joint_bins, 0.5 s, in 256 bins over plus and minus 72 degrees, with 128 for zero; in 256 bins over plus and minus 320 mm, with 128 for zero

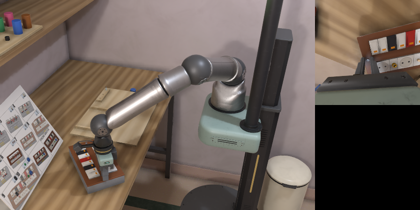R joints -76 63 -42 77 45 57 173, 431 491 55, 1 0 -100, 53 -85 0, 15. Torso joints 529. Base. Camera 23 1431 996, 19 -83 -53, -97 -24 2

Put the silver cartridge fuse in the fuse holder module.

130 119 125 139 126 128 111 36 128 128 128 128
